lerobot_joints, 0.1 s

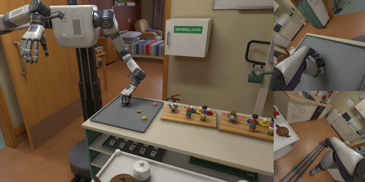R joints 88 13 -76 86 -128 90 -112, 624 21 448, 0 0 -100, 100 0 0, 96, tips 15 -12 123, 21 106 124, 4 106 125, -13 107 122, -28 104 102. L joints -37 13 28 106 65 -71 -86, 216 346 19, 0 0 -100, -62 78 0, 21, tips 15 -28 125, 24 -64 125, 6 -64 125, -10 -41 64, -22 -40 58. Torso joints 914. Base. Camera 1474 485 640, -92 -5 -39, -4 100 -2
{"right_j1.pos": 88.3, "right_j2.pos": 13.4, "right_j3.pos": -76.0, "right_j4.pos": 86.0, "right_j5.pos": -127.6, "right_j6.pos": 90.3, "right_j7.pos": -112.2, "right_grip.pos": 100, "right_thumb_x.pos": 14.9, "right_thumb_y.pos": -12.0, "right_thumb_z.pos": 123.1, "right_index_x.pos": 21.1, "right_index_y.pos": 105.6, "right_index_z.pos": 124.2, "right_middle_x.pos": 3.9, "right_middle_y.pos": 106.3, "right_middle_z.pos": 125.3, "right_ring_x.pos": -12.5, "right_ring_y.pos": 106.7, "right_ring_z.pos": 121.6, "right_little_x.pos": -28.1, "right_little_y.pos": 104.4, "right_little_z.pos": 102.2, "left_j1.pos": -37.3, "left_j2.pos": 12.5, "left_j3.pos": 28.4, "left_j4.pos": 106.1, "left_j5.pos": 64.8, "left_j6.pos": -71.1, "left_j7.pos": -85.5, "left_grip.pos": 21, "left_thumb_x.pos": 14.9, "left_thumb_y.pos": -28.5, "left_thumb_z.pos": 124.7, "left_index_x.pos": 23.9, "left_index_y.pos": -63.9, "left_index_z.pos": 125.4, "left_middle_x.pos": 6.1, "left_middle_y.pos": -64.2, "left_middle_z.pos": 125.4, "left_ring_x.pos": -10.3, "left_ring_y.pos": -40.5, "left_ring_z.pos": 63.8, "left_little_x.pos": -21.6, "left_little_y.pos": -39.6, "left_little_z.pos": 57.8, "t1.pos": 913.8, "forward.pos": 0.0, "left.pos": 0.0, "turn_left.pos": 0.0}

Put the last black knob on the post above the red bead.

{"right_j1.pos": 88.4, "right_j2.pos": 13.4, "right_j3.pos": -76.0, "right_j4.pos": 86.1, "right_j5.pos": -127.6, "right_j6.pos": 90.4, "right_j7.pos": -112.2, "right_grip.pos": 100, "right_thumb_x.pos": 14.9, "right_thumb_y.pos": -12.0, "right_thumb_z.pos": 123.1, "right_index_x.pos": 21.1, "right_index_y.pos": 105.6, "right_index_z.pos": 124.3, "right_middle_x.pos": 3.9, "right_middle_y.pos": 106.3, "right_middle_z.pos": 125.3, "right_ring_x.pos": -12.6, "right_ring_y.pos": 106.7, "right_ring_z.pos": 121.6, "right_little_x.pos": -28.1, "right_little_y.pos": 104.4, "right_little_z.pos": 102.2, "left_j1.pos": -38.5, "left_j2.pos": 13.6, "left_j3.pos": 29.8, "left_j4.pos": 109.8, "left_j5.pos": 65.9, "left_j6.pos": -73.0, "left_j7.pos": -82.8, "left_grip.pos": 6, "left_thumb_x.pos": 15.7, "left_thumb_y.pos": -40.9, "left_thumb_z.pos": 121.4, "left_index_x.pos": 22.6, "left_index_y.pos": -58.1, "left_index_z.pos": 124.0, "left_middle_x.pos": 6.1, "left_middle_y.pos": -58.2, "left_middle_z.pos": 123.4, "left_ring_x.pos": -10.3, "left_ring_y.pos": -40.5, "left_ring_z.pos": 60.8, "left_little_x.pos": -20.4, "left_little_y.pos": -39.6, "left_little_z.pos": 55.9, "t1.pos": 913.8, "forward.pos": 0.0, "left.pos": 0.0, "turn_left.pos": 0.0}
